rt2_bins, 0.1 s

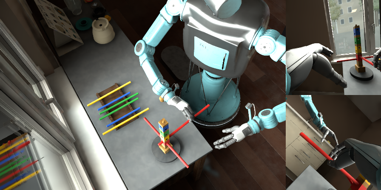R 502 92 845, 22 67 -71, 18 69 71, 7, tips 15 35 124, 24 57 125, 6 57 125. L 527 268 895, 40 -64 -65, -87 -4 -49, 96, tips 15 12 123, 21 -106 124, 4 -106 125. Base. Camera 1021 340 2094, -35 -37 -86, -58 80 -11

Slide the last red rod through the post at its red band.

0 142 123 128 128 128 128 255 128 128 128 128 128 128 128 128 128 128 128 128 128 128 128 0 128 128 128 128 128 128 128 128 128 128 128 128
